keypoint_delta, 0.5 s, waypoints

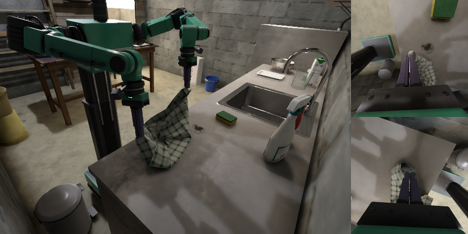R -101 366 474, 11 97 -20, -89 19 42, 2. L 74 320 805, 7 100 -7, 73 -10 -68, 2. Camera 1411, 3 53 85, 100 -5 0

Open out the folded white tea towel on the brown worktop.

R400356493522496501522501515 L469413533536486472529496475
